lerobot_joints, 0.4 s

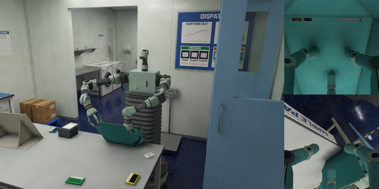R joints 72 59 -89 91 -88 67 76, 501 -266 888, 7 55 -83, -30 81 50, 56, tips 0 -36 147, 31 18 147, -31 18 147. L joints 81 10 -108 69 -114 81 68, 554 43 818, 0 0 -100, 85 52 0, 57, tips 0 36 147, 32 -18 147, -31 -18 147. Torso joints 398. Base. Camera 1989 647 1619, -91 -31 -26, -33 94 1
{"right_j1.pos": 72.2, "right_j2.pos": 59.2, "right_j3.pos": -88.9, "right_j4.pos": 91.3, "right_j5.pos": -87.9, "right_j6.pos": 66.5, "right_j7.pos": 76.1, "right_grip.pos": 39, "right_thumb_x.pos": 0.0, "right_thumb_y.pos": -36.0, "right_thumb_z.pos": 146.8, "right_index_x.pos": 31.1, "right_index_y.pos": 17.7, "right_index_z.pos": 146.8, "right_middle_x.pos": -31.0, "right_middle_y.pos": 17.9, "right_middle_z.pos": 146.8, "left_j1.pos": 81.1, "left_j2.pos": 10.2, "left_j3.pos": -108.2, "left_j4.pos": 68.5, "left_j5.pos": -114.0, "left_j6.pos": 81.0, "left_j7.pos": 68.3, "left_grip.pos": 40, "left_thumb_x.pos": 0.0, "left_thumb_y.pos": 36.2, "left_thumb_z.pos": 146.6, "left_index_x.pos": 32.2, "left_index_y.pos": -18.4, "left_index_z.pos": 147.0, "left_middle_x.pos": -31.0, "left_middle_y.pos": -18.3, "left_middle_z.pos": 146.8, "t1.pos": 398.2, "forward.pos": 0.0, "left.pos": 0.0, "turn_left.pos": 0.0}

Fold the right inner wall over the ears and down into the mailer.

{"right_j1.pos": 71.2, "right_j2.pos": 62.9, "right_j3.pos": -89.0, "right_j4.pos": 97.2, "right_j5.pos": -88.9, "right_j6.pos": 64.7, "right_j7.pos": 78.7, "right_grip.pos": 39, "right_thumb_x.pos": 0.0, "right_thumb_y.pos": -36.0, "right_thumb_z.pos": 147.1, "right_index_x.pos": 31.4, "right_index_y.pos": 17.8, "right_index_z.pos": 146.9, "right_middle_x.pos": -31.4, "right_middle_y.pos": 18.0, "right_middle_z.pos": 146.9, "left_j1.pos": 80.6, "left_j2.pos": 12.0, "left_j3.pos": -109.2, "left_j4.pos": 76.2, "left_j5.pos": -117.4, "left_j6.pos": 79.9, "left_j7.pos": 75.2, "left_grip.pos": 42, "left_thumb_x.pos": 0.0, "left_thumb_y.pos": 36.0, "left_thumb_z.pos": 146.9, "left_index_x.pos": 32.0, "left_index_y.pos": -19.3, "left_index_z.pos": 148.5, "left_middle_x.pos": -32.9, "left_middle_y.pos": -22.2, "left_middle_z.pos": 148.0, "t1.pos": 397.8, "forward.pos": 20.4, "left.pos": 1.8, "turn_left.pos": 0.1}
